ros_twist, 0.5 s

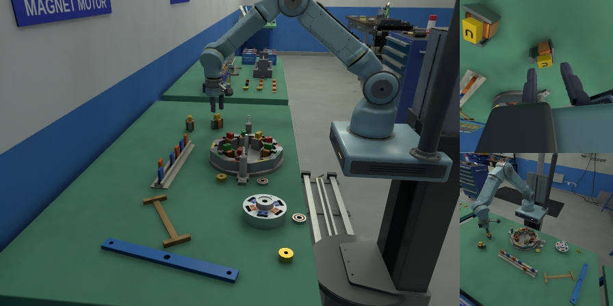R 639 -34 84, 0 0 -100, -55 -84 0, 35. Base. Camera 447 1223 498, 9 -90 -43, -99 -11 1

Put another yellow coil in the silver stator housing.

twist: {linear: {x: 0.000, y: 0.000, z: -0.009}, angular: {x: 0.00, y: 0.00, z: 0.00}}
gripper: {position: 0.035}
cmd_vel: {linear: {x: 0.000, y: 0.000}, angular: {z: 0.000}}
